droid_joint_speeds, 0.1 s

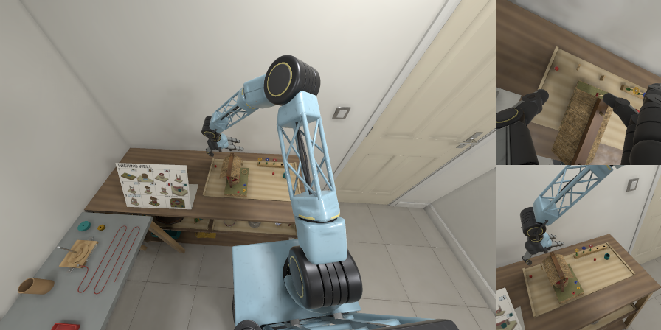R joints -1 48 36 98 114 -41 -27, 782 283 241, 34 -7 -94, 17 -98 14, 101, tips 0 -67 176, 30 121 160, 0 57 178, -30 125 157. Torso joints 650. Camera 17 195 997, 64 -7 -76, -10 -99 0

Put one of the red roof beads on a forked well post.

[0.10, 0.17, 0.11, -0.13, -0.05, 0.07, -0.54, 0.46, 0.000, 0.025, 0.000, 0.000, 0.000, 0.000, 0.000, -0.036, -0.031, 0.000, 0.000, 0.000, 0.000]
